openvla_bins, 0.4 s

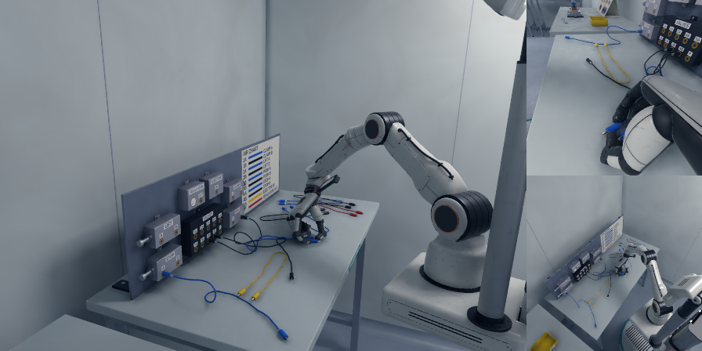R 185 249 1480, 27 95 -18, -84 14 -53, 8, tips 25 44 155, 25 86 157, 9 62 105, -14 57 94, -30 55 85. Base. Camera 1471, 1 -97 -26

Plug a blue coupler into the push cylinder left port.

128 128 128 128 128 128 0 128 134 125 129 122 125 128 127 124 128 128 125 128 128 125 128 128 128
